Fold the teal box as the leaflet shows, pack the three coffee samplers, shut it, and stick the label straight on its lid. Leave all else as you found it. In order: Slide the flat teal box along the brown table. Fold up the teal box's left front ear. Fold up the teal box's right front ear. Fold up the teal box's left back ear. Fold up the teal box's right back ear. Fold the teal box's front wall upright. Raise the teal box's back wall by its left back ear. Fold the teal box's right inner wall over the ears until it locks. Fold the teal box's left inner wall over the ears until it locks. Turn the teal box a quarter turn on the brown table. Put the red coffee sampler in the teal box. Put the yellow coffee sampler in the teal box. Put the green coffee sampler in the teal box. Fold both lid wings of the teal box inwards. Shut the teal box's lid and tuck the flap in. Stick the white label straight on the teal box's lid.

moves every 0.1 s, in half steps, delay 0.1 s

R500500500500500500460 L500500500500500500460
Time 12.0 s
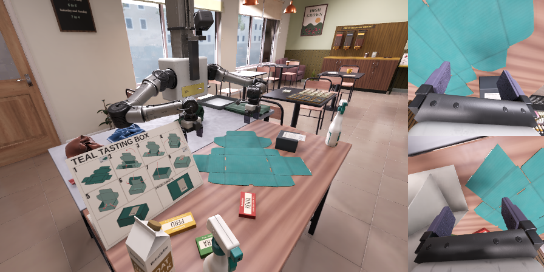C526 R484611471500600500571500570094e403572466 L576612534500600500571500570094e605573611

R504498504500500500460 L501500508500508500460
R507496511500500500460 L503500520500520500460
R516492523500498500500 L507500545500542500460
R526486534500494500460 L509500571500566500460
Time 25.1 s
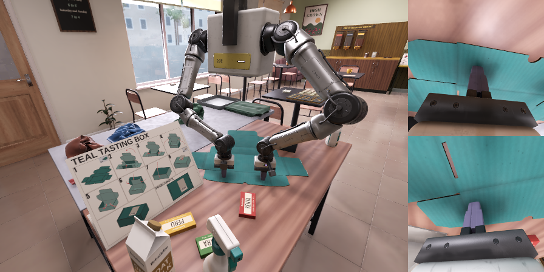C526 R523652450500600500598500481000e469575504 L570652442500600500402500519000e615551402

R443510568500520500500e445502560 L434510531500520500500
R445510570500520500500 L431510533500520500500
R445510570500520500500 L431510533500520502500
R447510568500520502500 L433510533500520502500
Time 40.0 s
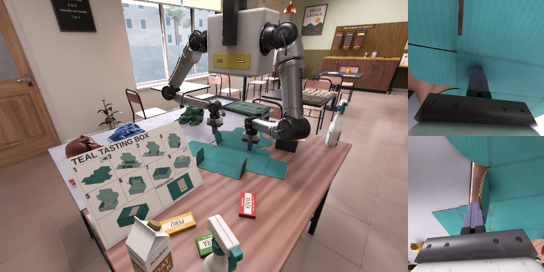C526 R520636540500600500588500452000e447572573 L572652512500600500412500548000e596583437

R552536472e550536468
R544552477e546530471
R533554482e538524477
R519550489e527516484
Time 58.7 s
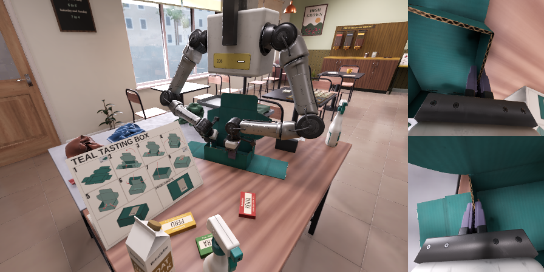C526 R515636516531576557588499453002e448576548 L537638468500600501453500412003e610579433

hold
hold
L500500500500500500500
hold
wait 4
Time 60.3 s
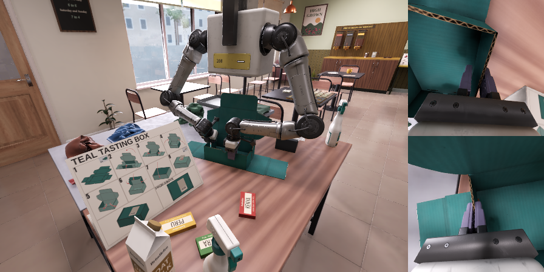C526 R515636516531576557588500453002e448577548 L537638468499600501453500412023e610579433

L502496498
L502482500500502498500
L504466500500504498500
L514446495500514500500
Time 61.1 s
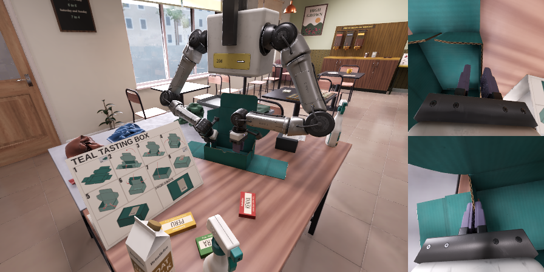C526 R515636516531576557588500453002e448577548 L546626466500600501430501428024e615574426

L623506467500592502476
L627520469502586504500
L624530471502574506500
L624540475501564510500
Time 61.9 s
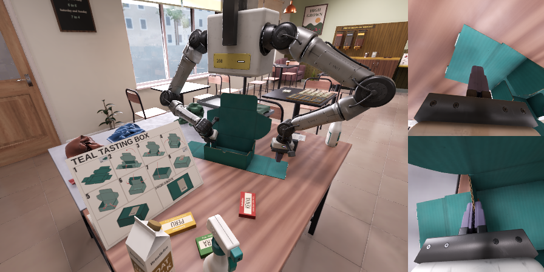C526 R515636516531576556588499453002e448576548 L596637455490599505403489522000e646539412

R492510499488502493500 L583558484501538512500
R492510499490502495500 L555558490499526508500
R494510500492502497500 L529548494500514504500
R496510498492500499500 L508528499
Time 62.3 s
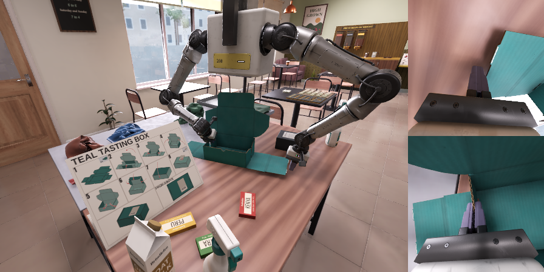C526 R514636517536576554588492453002e446575550 L612650453485598508413483545000e650537415

L502510498
hold
hold
hold
hold
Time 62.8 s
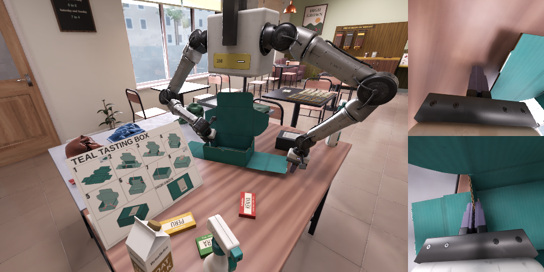C526 R513636517536576553588491453002e446575551 L612651453485598508413483545000e650537415

L498500498
L498500496
hold
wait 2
L484500505507502515500
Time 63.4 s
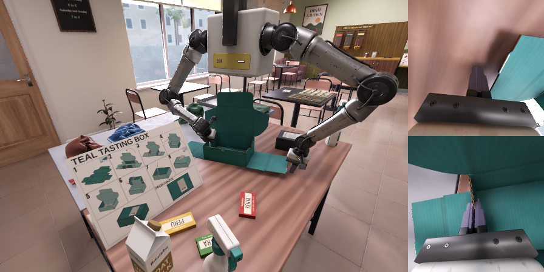C526 R513636517536576553588491453002e446575551 L612651453485598508413483545000e650537415

L469498510514502527500
L471482512516500531500
L479468511514500527500
R500510496496500506500 L479462513511500519500
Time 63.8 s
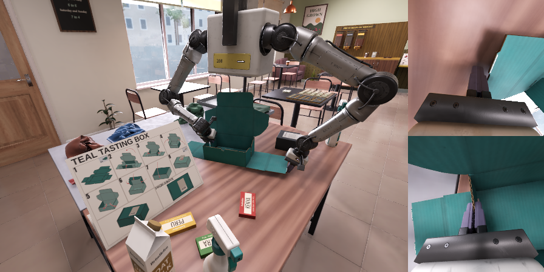C526 R513636517536576553588491453002e446575551 L608650454471594515416467544000e652537416

R500510496497502508500 L467470518505500510500
R500512494501502508500 L456482521
R502512496503500510500 L456492523500500500510
R504512496503500510500 L459498519
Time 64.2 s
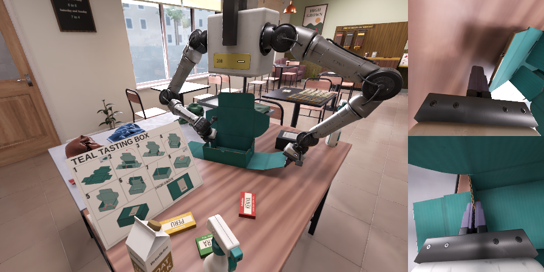C526 R514636516534578553588494453002e446575550 L602644458463591520420458542000e653535417

R502512496501500508500 L465498517500500500522
L475478512502500502500
L483454509502500504535
L475440512504500506500
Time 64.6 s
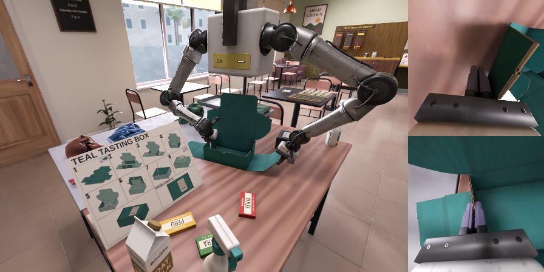C526 R514636516530578555588499453002e448576548 L595642461462590520420457542006e651537416

L460440521503500508533
L442448530505500510500
L431460535505500510529e480522493
L423480539505500510500e466546498
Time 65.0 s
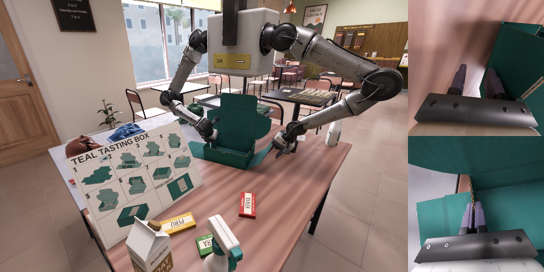C526 R514636516530578555588499453002e448576548 L587630465457587523423452541042e651534414

L417498542505500510510
L421510540505500510500
L427512537505500510488
L444510528
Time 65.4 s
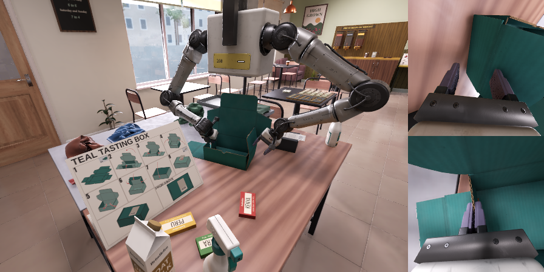C526 R515636516530578555588499453002e448576548 L571628474451583526427444539062e644545415

L456506521502498502489
L477510510495498490500
L494520502487500479497
L502524498484500471500
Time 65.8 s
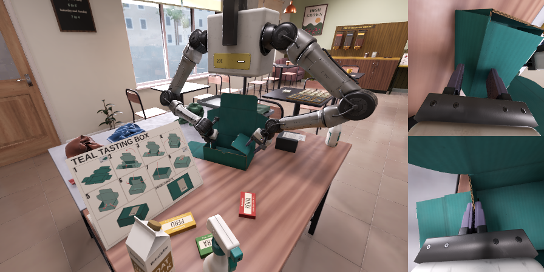C526 R515636516530578555589499454002e448576548 L563630478450583526427444538047e638553416

L506528496482500467495
L504528496483500465500
L502530498481500464497
L500534500481500462500
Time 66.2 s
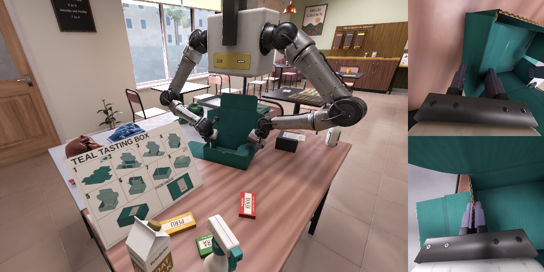C526 R514636516530578555588499453002e448576548 L563634478468593517417464543039e630559416

L502534500481500462500
L502532498483500465500
L502530498484500469500
L504526496486500473500
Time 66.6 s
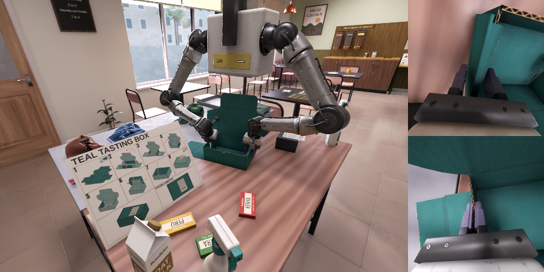C526 R514636516530578556588499453002e448576548 L562640478491600505412490546037e619567419

L506520496487500479473
L515512491491500481500
L521504487493500485500
L519498489
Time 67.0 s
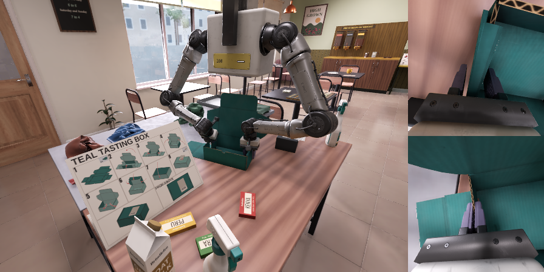C526 R514636516530578556588499453002e448576548 L563644478506600496412507547037e613572422

L515498491496500494500
L511500491496500496468
hold
hold
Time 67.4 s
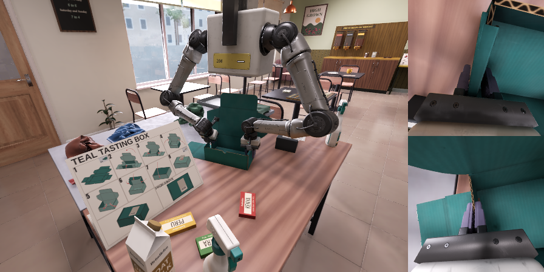C526 R515636515531578555588498452002e448576548 L564642478507600497412508546023e614571422

R498512506500498504500 L511508493
hold
hold
hold
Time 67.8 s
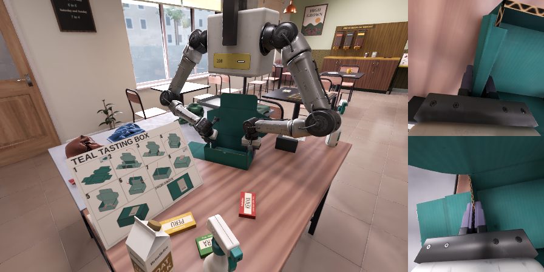C526 R515636515531578555588499452002e448576548 L565642477505600498412506546015e615571421

hold
R500512506500500504507 L504512496493500487497
L504518496
L504524496
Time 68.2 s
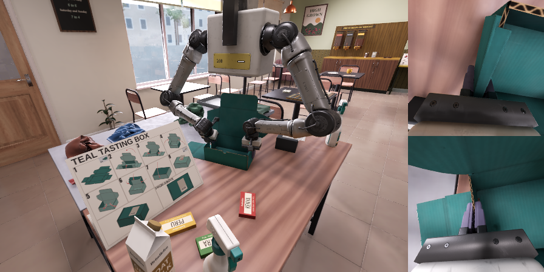C526 R515636515530578555588499452002e448576548 L565643477506600497412507546012e615571421

R498510506498498502519 L504526498495500490507
L502532498497500492507
L502532498496500494507
L502530498
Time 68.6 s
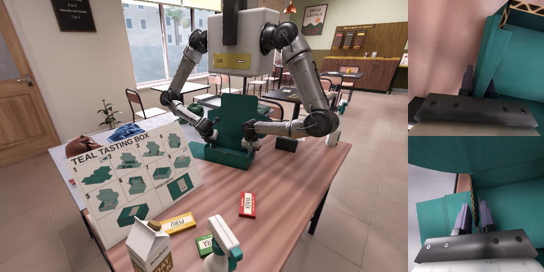C526 R515636515530579554588499453022e448576548 L565645477508600496412509546015e614571422

L502528498
hold
R498506506
hold
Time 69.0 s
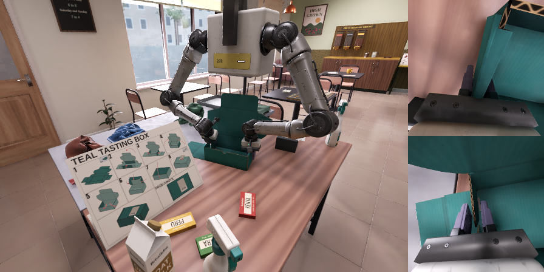C526 R515637515529579554588499453022e448576548 L565645477509600495412510546015e613572422

L502528498
hold
R498504504 L502526498498500496490
R494492498 L502520498
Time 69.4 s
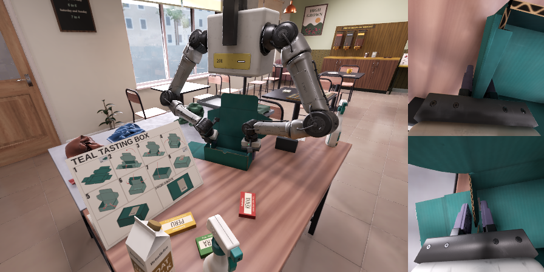C526 R515637515529579554588499453022e448576548 L565645477509600495412510546014e613572422

R489476489 L502512498
R482452477500498498500 L500508500502500502500
R474436468496492494500 L498502502505500508500
R462442467489476487500 L498500502505500510493
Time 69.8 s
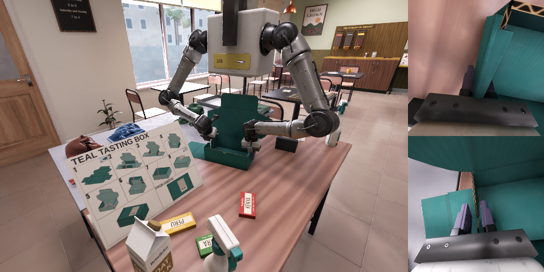C526 R512630512530579554589498454022e446575547 L565645477506600497412507546012e614572422

R456460477480458478500 L498500502505500510494
R451482490470440468500 L498500502504502506495
R446498500465428463500 L500500500502500502495
R441508506465422463500 L498500500500500500495
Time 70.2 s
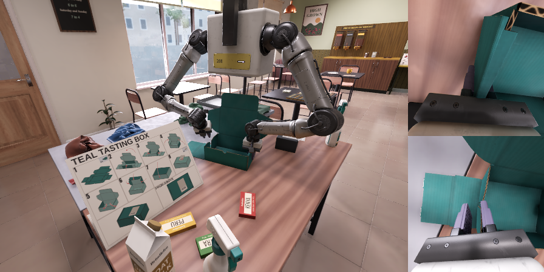C526 R503622508527582550596477487022e438570544 L565645477500600500412500547010e617570421

R441510506465418463500
R444508504465418463500
R443508506464416465478
R447514512464416469500e461456517
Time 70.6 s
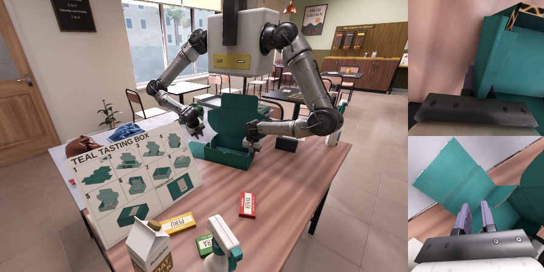C526 R491624509523588542578457547022e429561547 L565645477500600500412500547010e617570421

R449518518462416471500
R452524527462416473500
R453530535460416475500
R457534541459416479500
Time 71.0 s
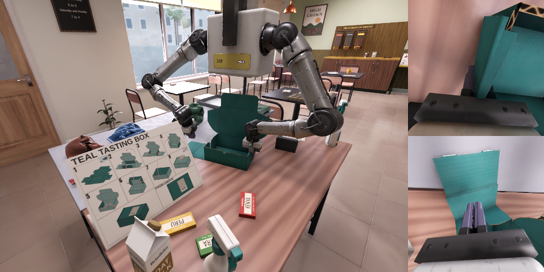C526 R480629514519594528520468593000e421550555 L565645477500600500412500547010e617570421

R457534543459416483500
R457534541459414487500
R457534541459414491500
R457534543460414495500 L502500500502500502500
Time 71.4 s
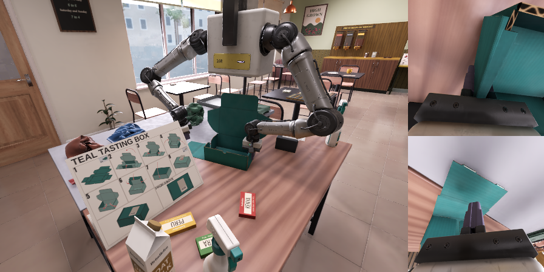C526 R472635521517598513467493594000e418545563 L565645477500600500412500547010e617570421

R457536543462414497500 L502500500504500506500
R463542535464422501500 L502500498505500508500
R470548528470436504500 L502500498505500510500
R483552519480456503500 L502500498505500508500
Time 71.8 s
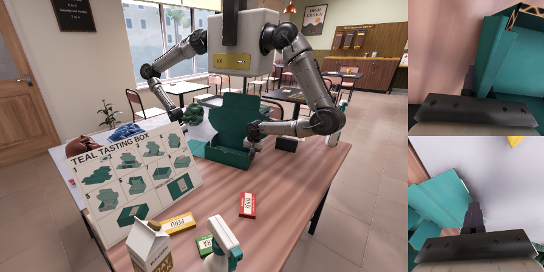C526 R464643529516599496422515560000e417539571 L565645477496600502412496547010e618569420

R491548509490476501500 L504500500504500506500
R498530504496490502500
L500500500
hold
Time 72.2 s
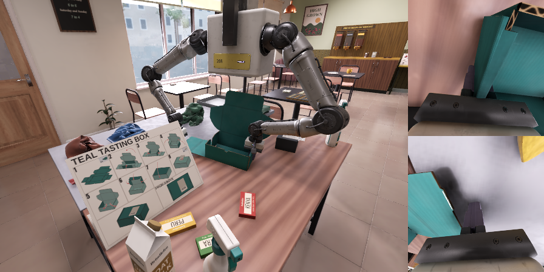C526 R462651531515598492413517546000e418542571 L566645477493600504412492547010e621567420

hold
R517502491493500485500
R531498484486500473500
R529484482484500469500
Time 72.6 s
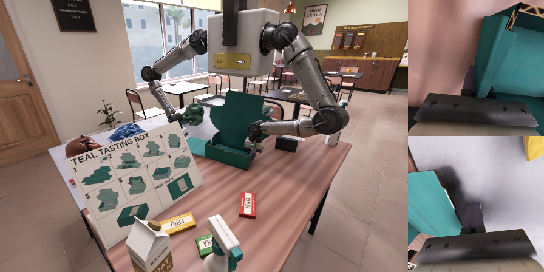C526 R464651530521597489414524545000e418541571 L565645477493600504412492547010e621567420

R523468486486500473500
R523464486489500481500 L498500502500500498500
R535468485495500490500 L496500502498500496500
R546482479 L496500504496500496500
